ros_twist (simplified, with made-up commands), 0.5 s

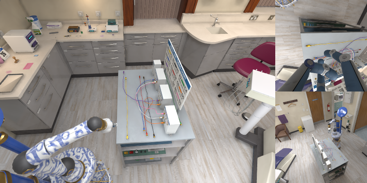R 423 -5 1113, 37 21 -91, 78 47 42, 26, tips 0 28 103, 15 9 147, -15 8 147. Base. Camera 298 -441 1968, 41 51 -75, 79 -62 2

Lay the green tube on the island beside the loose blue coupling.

twist: {linear: {x: 0.000, y: 0.000, z: 0.000}, angular: {x: 0.00, y: 0.00, z: 0.00}}
gripper: {position: 0.026}
thumb: {thumb_x: 0.000, thumb_y: 0.000, thumb_z: 0.000}
index: {index_x: 0.000, index_y: 0.000, index_z: 0.000}
middle: {middle_x: 0.000, middle_y: 0.000, middle_z: 0.000}
cmd_vel: {linear: {x: 0.037, y: -0.252}, angular: {z: 0.197}}
